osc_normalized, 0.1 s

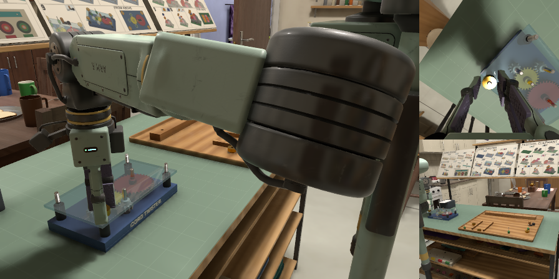R 510 228 80, 1 0 -100, 69 -72 0, 34. Base. Camera 127 559 384, 44 -82 -36, -88 -47 0

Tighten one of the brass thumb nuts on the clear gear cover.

[-0.002, -0.001, 0.000, -0.001, -0.001, 0.328, 0.44, 0.000, 0.000, 0.000]
